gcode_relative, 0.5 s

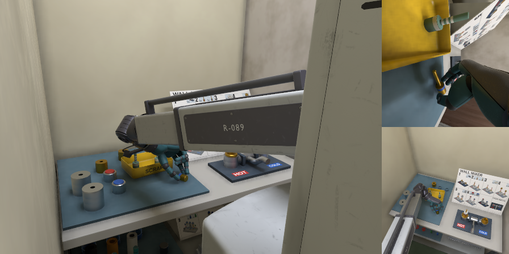R 606 50 32, -54 -35 -77, 55 -84 0, 30, tips 15 25 122, 23 70 123, 7 70 122, -8 32 78, -18 32 70. Base. Camera -147 353 433, 88 -39 -28, -40 -92 2

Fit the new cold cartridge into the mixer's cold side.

G91 G1 X-2.3 Y-1.7 Z-3.5 A0.0 B0.0 C0.0 S15.7
M100 (thumb) 0.3 8.3 -2.1
M100 (index) 0.0 -6.3 -1.0
M100 (middle) -1.0 -3.3 -0.8
M100 (ring) 0.0 -0.6 -3.3
M100 (little) 1.7 -1.0 -4.9
